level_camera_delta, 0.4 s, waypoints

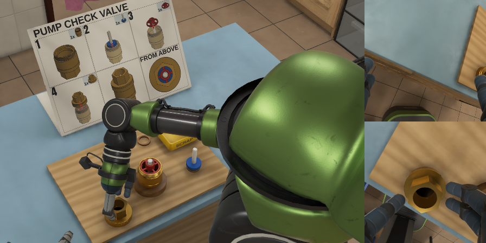R -107 1064 768, 0 100 0, 26 0 97, 53, tips 0 -35 145, 12 35 147, -12 34 147. L -240 1028 581, -20 81 56, 59 -35 72, 126, tips 0 75 145, 12 -74 147, -12 -74 147. Camera 1128, 3 71 70, 100 -4 0

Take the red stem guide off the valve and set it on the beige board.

R524429530501496499476t500511500i500490500m500489500 L500500500500500500500
